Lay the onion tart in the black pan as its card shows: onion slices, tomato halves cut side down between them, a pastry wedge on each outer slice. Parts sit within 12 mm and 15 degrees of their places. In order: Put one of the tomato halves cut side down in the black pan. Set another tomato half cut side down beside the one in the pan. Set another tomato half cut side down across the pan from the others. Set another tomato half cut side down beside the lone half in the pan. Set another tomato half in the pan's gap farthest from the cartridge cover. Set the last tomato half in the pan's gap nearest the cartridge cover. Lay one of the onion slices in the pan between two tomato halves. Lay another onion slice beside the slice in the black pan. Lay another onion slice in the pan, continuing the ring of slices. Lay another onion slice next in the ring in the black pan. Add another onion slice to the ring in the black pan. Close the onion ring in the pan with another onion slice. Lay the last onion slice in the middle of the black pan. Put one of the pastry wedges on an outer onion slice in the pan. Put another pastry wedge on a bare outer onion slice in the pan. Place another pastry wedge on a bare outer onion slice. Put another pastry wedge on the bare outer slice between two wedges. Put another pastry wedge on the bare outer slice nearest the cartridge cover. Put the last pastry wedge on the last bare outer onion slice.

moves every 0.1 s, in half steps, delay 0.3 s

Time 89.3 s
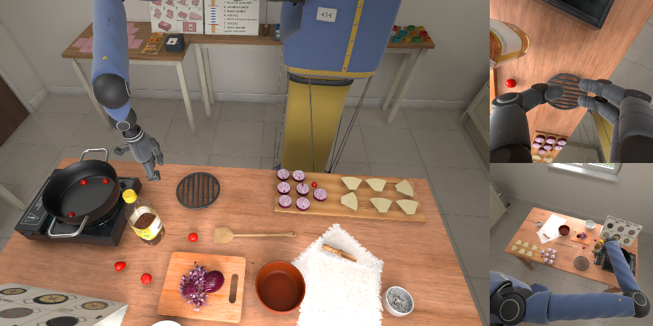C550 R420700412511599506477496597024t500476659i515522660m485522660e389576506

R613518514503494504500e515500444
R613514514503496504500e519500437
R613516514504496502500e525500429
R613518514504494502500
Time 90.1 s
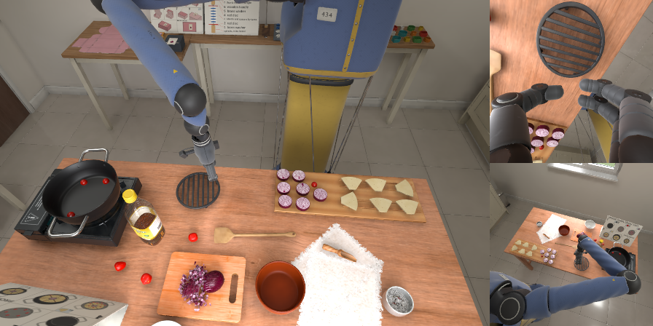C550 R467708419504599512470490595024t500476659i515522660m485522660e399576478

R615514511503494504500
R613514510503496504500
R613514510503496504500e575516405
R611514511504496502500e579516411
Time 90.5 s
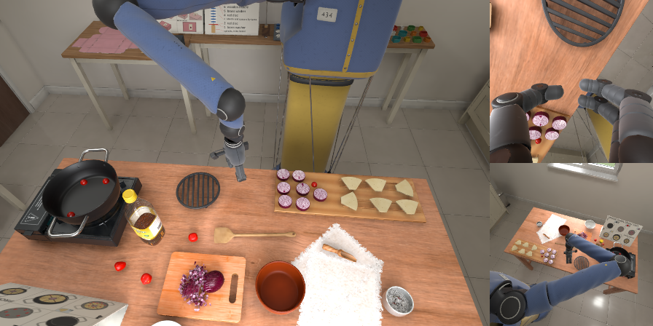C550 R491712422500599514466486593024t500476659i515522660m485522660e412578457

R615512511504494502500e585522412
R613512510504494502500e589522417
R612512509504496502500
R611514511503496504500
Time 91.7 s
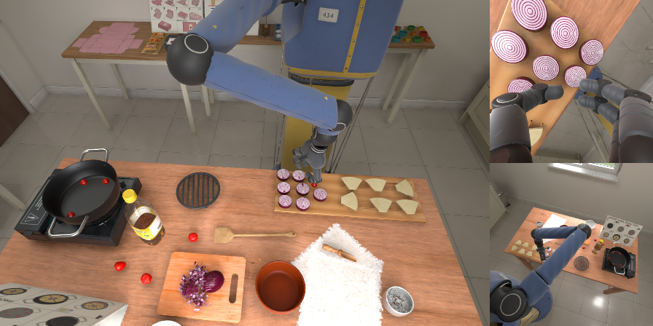C550 R554721428490597521459477588024t500476659i515522660m485522660e467588411

hold
R502496501
hold
hold
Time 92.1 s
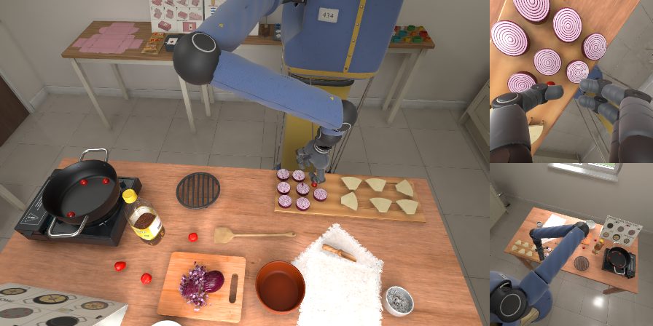C550 R555721428491597521459477588024t500476659i515522660m485522660e468587410

hold
hold
R502500501
hold
R502498501
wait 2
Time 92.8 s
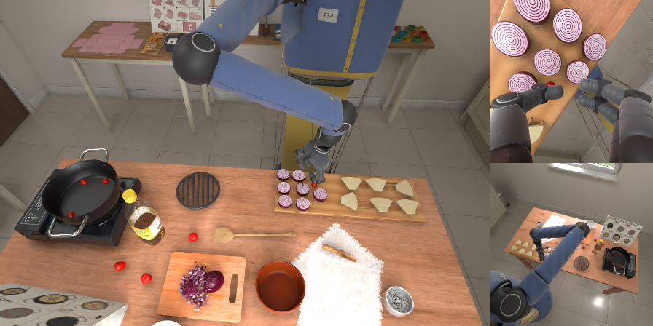C550 R555721428491597521459477588024t500476659i515522660m485522660e468587410

R501514503t500498500i500503501m500502500
R501528503i500503501
R502534501i500502500
R504534502
R503530504
R502524501
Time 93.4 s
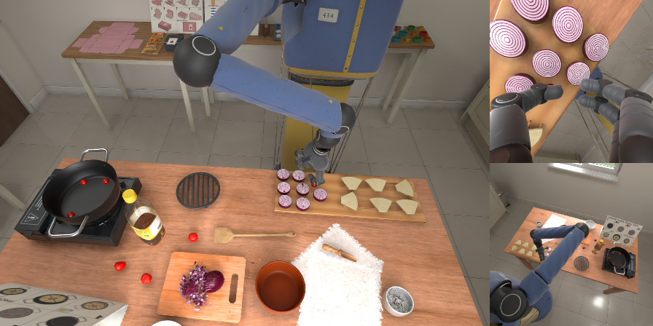C550 R555725428491597521459477588027t500474659i515524661m485524660e468591410

R502518501500498500500
R504510505
R509502505
R512500507
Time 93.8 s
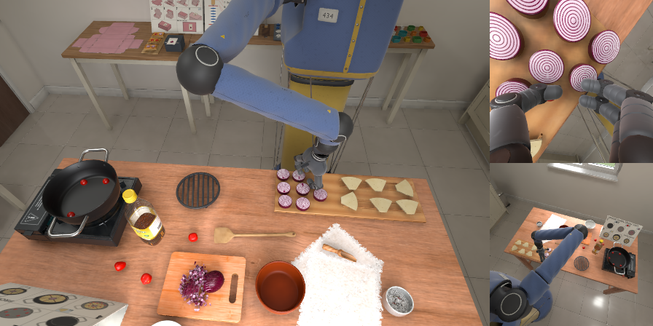C550 R555732428491597521459477588028t500474659i515524660m485524660e469596410

R516498509
R517498507
R517498507
R516498509
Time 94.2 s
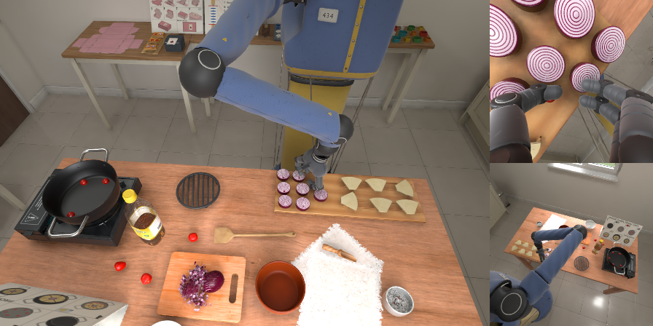C550 R556733429490597521458477588028t500474659i515524660m485524660e471597409

R516498509
R516496509
R511490506
R505482503498500499500
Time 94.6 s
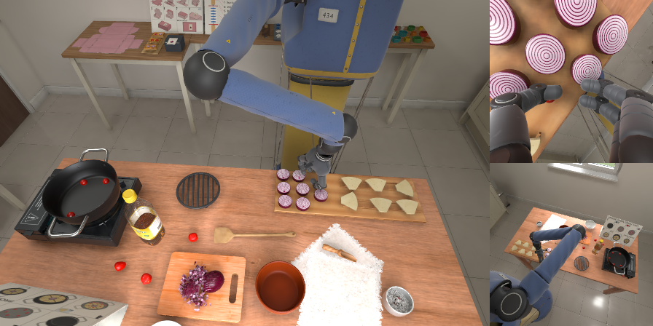C550 R559733430490597521458477588028t500474659i515524660m485524660e474598408

R504468500493498496500e486472504
R511460497488494493500
R530468487482490490500
R544484478481488489500
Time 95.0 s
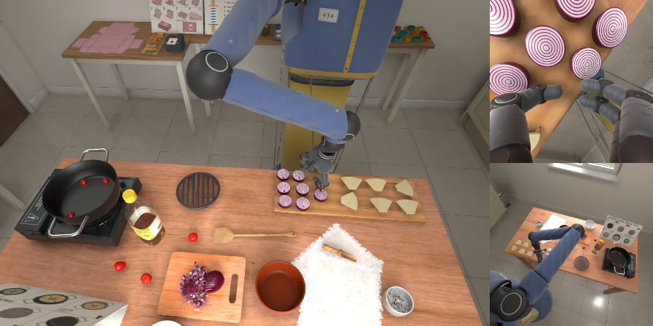C550 R561730431491598520458478588028t500474659i515524660m485524660e473595408

R542492478480488491500
R531496485482492492500
R516498495489496494500
hold
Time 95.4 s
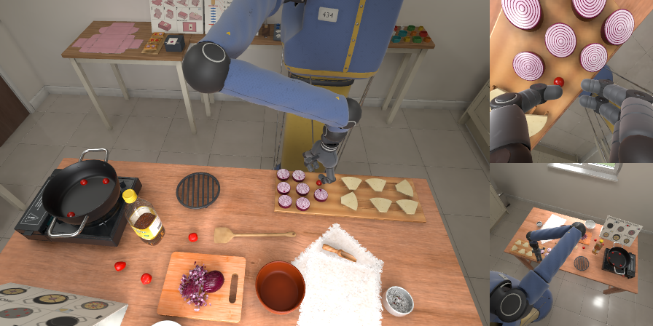C550 R567725427497600507450493586028t500474659i515524660m485524660e475592407

hold
R502498501
hold
hold
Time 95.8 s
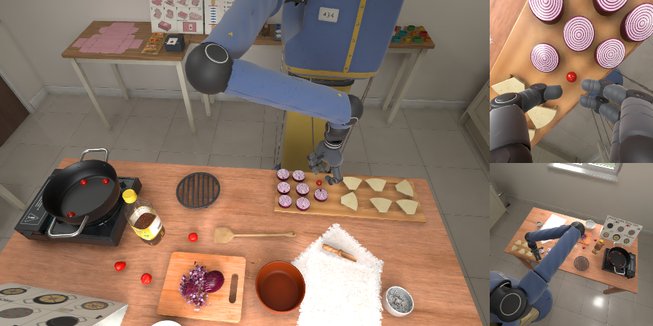C550 R570725425500600500447500585028t500474659i515524660m485524660e475592408

hold
R502512501499498502500
R500526500499496502500
R502534501500494500500
R502532501500496500500
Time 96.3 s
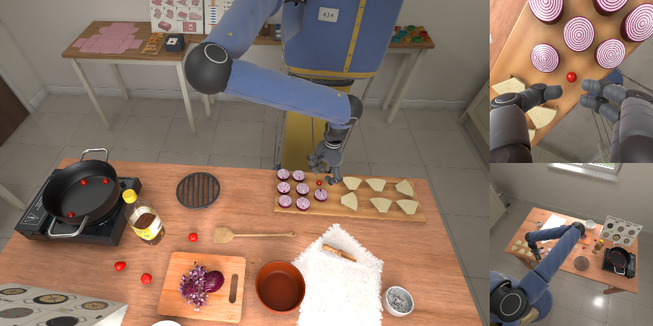C550 R570725425500600500447500585028t500474659i515524660m485524660e475593407

R502530501499498502500
R502524501e504516500
R503518504e500508500
R504510502e496510503
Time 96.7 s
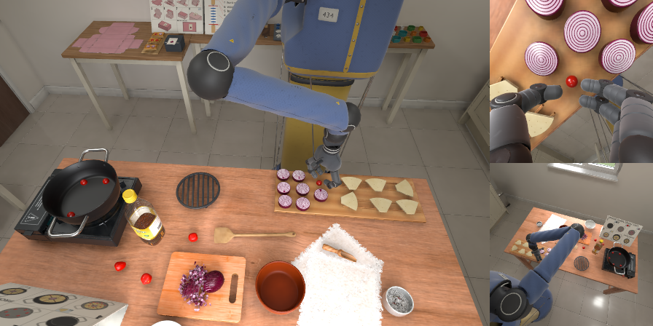C550 R570733425500600500445500583028t500474659i515524660m485524660e476599408

Re492506502
R502500501
hold
hold
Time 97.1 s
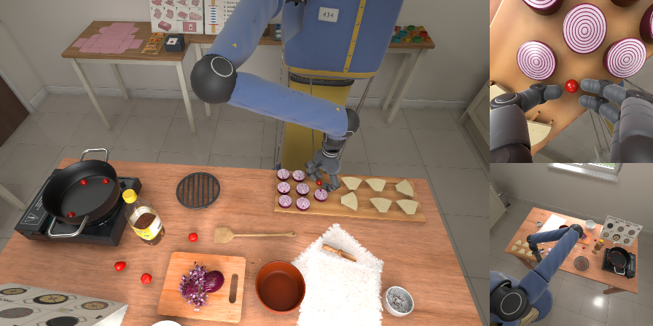C550 R570736425499600500444500583027t500474659i515524660m485524660e477600407

Rt500506500i500495500m500495500
hold
Ri500495500
Rt500503500i500495500m500496500
Ri500495500m500496500
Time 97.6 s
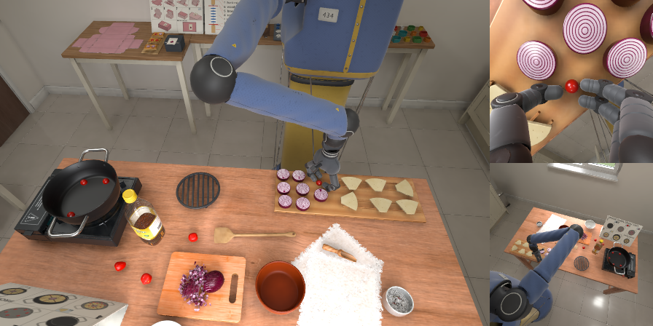C550 R570736425499600500444500583020t500478659i515521660m485521660e477600407

Rt500498500i500499500m500496500
Rt500500499i500499499m500501500
Rt500501498i500498498m500501499
Ri500498499
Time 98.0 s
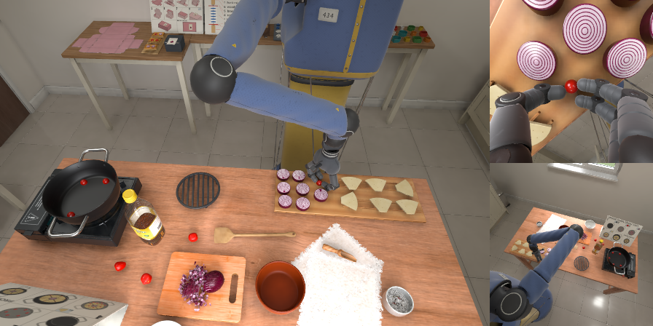C550 R570736425499600500444500583015t500479659i515518660m485516660e477600407

Rt500503499i500497499m500499500
hold
hold
R504494502i500496499
R504488502m500499500
